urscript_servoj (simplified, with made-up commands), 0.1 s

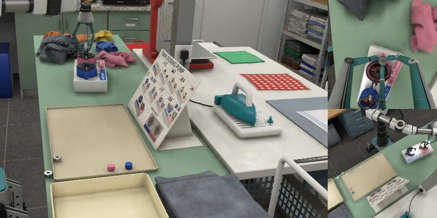R joints 87 -14 -83 30 -99 90 -108, 623 195 126, 0 0 -100, 89 -46 0, 33, tips 0 -23 199, 19 12 200, -20 11 200. Torso joints 415. Base. Camera 61 -1924 752, 41 82 -40, 91 -42 7
servoj([1.5115, -0.2476, -1.4546, 0.5256, -1.7234, 1.5790, -1.8907])
rq_move(208)
set_thumb([0.000, -0.023, 0.199])
set_index([0.019, 0.012, 0.200])
set_middle([-0.020, 0.011, 0.200])
set_torso([0.415])
set_base([0.000, 0.000, 0.0000])

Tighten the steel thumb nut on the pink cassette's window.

servoj([1.5152, -0.2483, -1.4670, 0.5223, -1.7111, 1.5753, -2.4769])
set_thumb([0.000, -0.022, 0.199])
set_index([0.019, 0.011, 0.200])
set_base([0.000, 0.000, 0.0002])
